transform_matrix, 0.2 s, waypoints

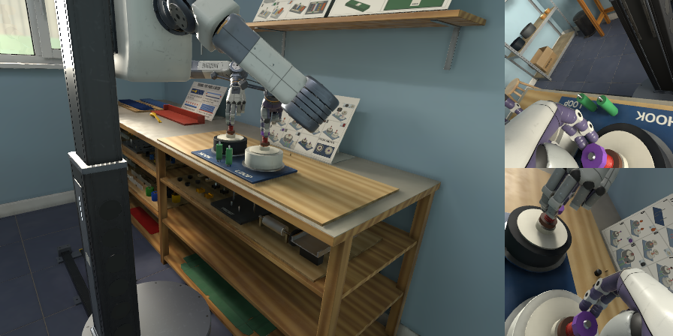R 430 -98 953, -1 -1 -100, 65 76 -1, 34, tips 14 23 124, 24 72 126, 7 72 126, -10 42 56, -22 42 51. L 434 116 955, 0 0 -100, 66 75 0, 37, tips 16 -22 124, 24 -73 126, 6 -73 126, -10 -41 58, -22 -41 52. Base. Camera -333 -915 1208, 62 71 -33, 77 -64 5
right matrix: -0.759 0.651 -0.009 0.430 0.651 0.759 -0.008 -0.098 0.002 -0.012 -1.000 0.953; gripper: 0.034; thumb: 0.014 0.023 0.124; index: 0.024 0.072 0.126; middle: 0.007 0.072 0.126; ring: -0.010 0.042 0.056; little: -0.022 0.042 0.051
left matrix: -0.747 0.665 -0.004 0.434 0.665 0.747 0.004 0.116 0.005 0.000 -1.000 0.955; gripper: 0.037; thumb: 0.016 -0.022 0.124; index: 0.024 -0.073 0.126; middle: 0.006 -0.073 0.126; ring: -0.010 -0.041 0.058; little: -0.022 -0.041 0.052
base: 0.000 0.000 0.000

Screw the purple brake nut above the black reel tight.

right matrix: -0.972 0.235 -0.005 0.431 0.235 0.972 -0.002 -0.098 0.004 -0.003 -1.000 0.954; gripper: 0.036; thumb: 0.015 0.021 0.124; index: 0.024 0.072 0.125; middle: 0.007 0.073 0.126; ring: -0.010 0.040 0.062; little: -0.022 0.040 0.056
left matrix: -0.972 0.236 -0.005 0.433 0.236 0.972 0.002 0.116 0.005 0.000 -1.000 0.955; gripper: 0.038; thumb: 0.016 -0.021 0.124; index: 0.023 -0.073 0.126; ring: -0.010 -0.040 0.064; little: -0.022 -0.040 0.056
